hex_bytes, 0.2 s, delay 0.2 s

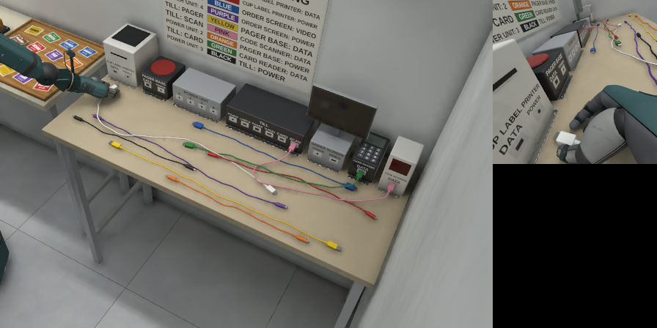R -400 1173 1401, 34 58 74, 84 17 -52, 15, tips 15 25 124, 15 68 126, 6 43 74. Base. Camera 2039, 5 74 67, 100 -6 0

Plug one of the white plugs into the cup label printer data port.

8467BB7117D38197F6D418008008008027F07FE800800800800800800
